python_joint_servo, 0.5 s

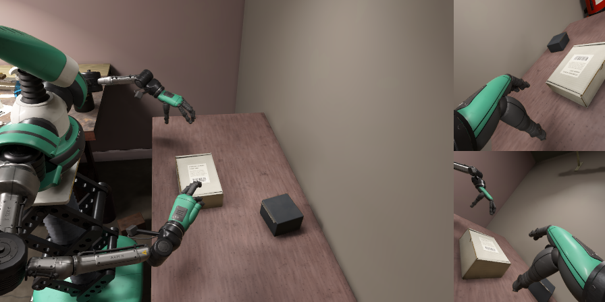R joints 82 89 -99 104 11 45 65, 465 -264 1053, 40 66 -64, 33 54 77, 96, tips 15 -13 123, 24 106 124, 6 106 125, -10 41 66, -21 39 59. L joints 15 65 -7 132 59 -59 19, 461 213 1045, 23 -13 -96, -87 41 -27, 96, tips 15 12 123, 21 -102 125, 3 -106 125, -13 -107 122, -28 -104 102. Torso joints 301. Base. Camera 404 -932 1805, 18 76 -63, 98 -19 6
right.servo_j([1.437, 1.557, -1.724, 1.818, 0.200, 0.786, 1.127])
right.gripper.move(0.096)
right.move_thumb(0.015, -0.013, 0.123)
right.move_index(0.024, 0.106, 0.124)
right.move_middle(0.006, 0.106, 0.125)
right.move_ring(-0.010, 0.041, 0.066)
right.move_little(-0.021, 0.039, 0.059)
left.servo_j([0.257, 1.135, -0.120, 2.296, 1.027, -1.034, 0.336])
left.gripper.move(0.096)
left.move_thumb(0.015, 0.012, 0.123)
left.move_index(0.021, -0.102, 0.125)
left.move_middle(0.003, -0.106, 0.125)
left.move_ring(-0.013, -0.107, 0.122)
left.move_little(-0.028, -0.104, 0.102)
torso.move(0.301)
base.move(0.000, 0.000, 0.000)

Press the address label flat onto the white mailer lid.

right.servo_j([1.437, 1.557, -1.724, 1.818, 0.199, 0.785, 1.127])
right.move_index(0.024, 0.105, 0.124)
right.move_little(-0.022, 0.039, 0.059)
left.servo_j([0.218, 1.161, -0.075, 2.289, 1.070, -1.010, 0.307])
left.move_index(0.021, -0.105, 0.125)
left.move_middle(0.004, -0.106, 0.125)
